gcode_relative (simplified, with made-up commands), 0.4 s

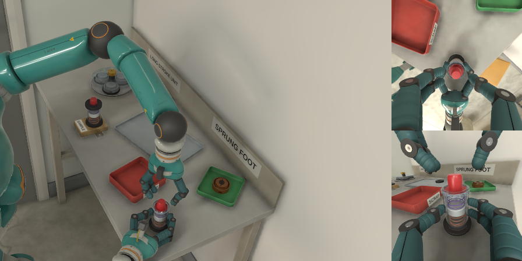R 516 -18 36, 54 83 -14, 84 -54 0, 39, tips 0 -29 145, 12 27 146, -12 27 146. L 521 -14 118, 0 1 -100, 84 -55 0, 45, tips 0 32 146, 12 -30 147, -12 -31 147. Base. Camera 380 -722 942, 21 74 -63, 98 -17 13

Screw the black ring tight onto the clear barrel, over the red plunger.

T1 G91 G1 X0.0 Y0.0 Z0.0 A0.0 B0.0 C0.0 S23.9
T2 G91 G1 X20.4 Y77.6 Z8.3 A0.0 B0.0 C0.0 S73.4
T2 M100 (thumb) 0.0 3.3 0.0
T2 M100 (index) 0.0 -3.5 0.1
T2 M100 (middle) 0.0 -3.0 0.0
